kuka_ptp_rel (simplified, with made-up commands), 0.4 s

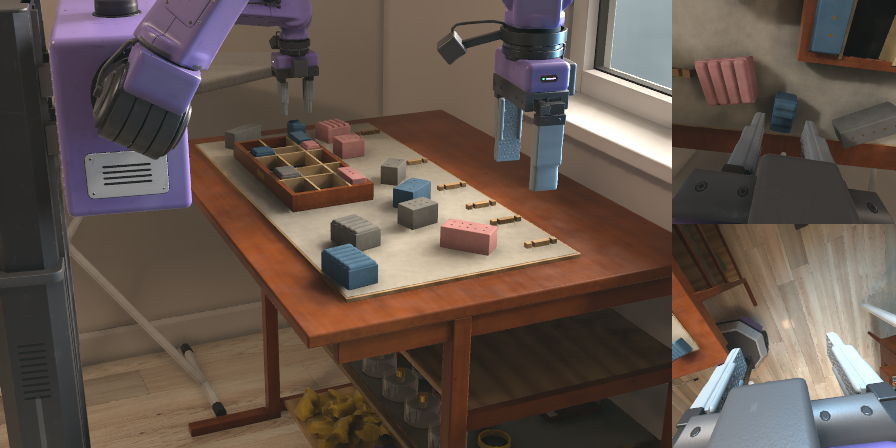R joints 151 0 -42 83 46 -90 -17, 476 -489 318, 0 0 -100, 0 -100 0, 94. L joints 99 88 71 72 -56 -97 -70, 420 654 79, 0 -1 -100, -99 -11 0, 44. Torso joints 685. Base. Camera 45 -1490 679, 20 91 -37, 98 -21 -1

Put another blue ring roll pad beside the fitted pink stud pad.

R: PTP_REL {A1 -0.03, A2 -0.02, A3 0.02, A4 -0.04, A5 0.01, A6 -0.03, A7 0.05}
L: PTP_REL {A1 -1.03, A2 -0.59, A3 -0.91, A4 -0.91, A5 -0.14, A6 2.31, A7 -1.46}
